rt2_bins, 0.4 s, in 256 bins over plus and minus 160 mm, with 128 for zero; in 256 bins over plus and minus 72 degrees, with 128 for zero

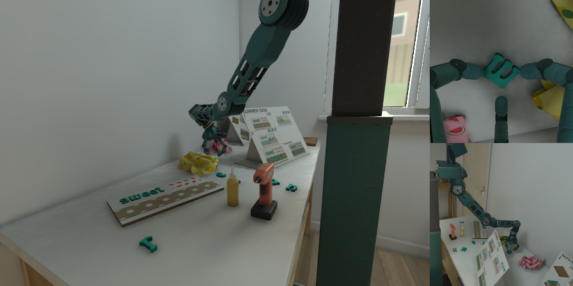R 501 -191 21, 0 0 -100, 67 74 0, 53, tips 0 -35 140, 30 17 140, -30 17 140. Base. Camera -142 619 287, 60 -78 -19, -80 -61 -3

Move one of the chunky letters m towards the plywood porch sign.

0 128 128 114 128 128 128 164 128 128 128 128 128 128 128 128 128 128 128 128
